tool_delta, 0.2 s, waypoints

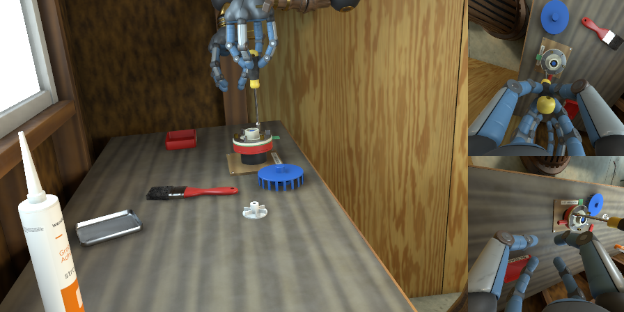R -25 240 1415, 3 91 -42, -65 -31 -69, 53, tips 0 -36 178, 37 0 179, 0 36 179, -36 0 179. L 39 158 1247, 0 100 0, -38 0 -92, 26, tips 0 23 177, 23 1 178, 0 -23 178, -23 -1 178. Base. Camera 1383, -3 32 95, 100 9 0

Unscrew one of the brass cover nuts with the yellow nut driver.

R500500500500500500501t500500500i500500500m500500500r500500500 L501499500500500454485t500487493i479498488m500520489r521502488 B500500500
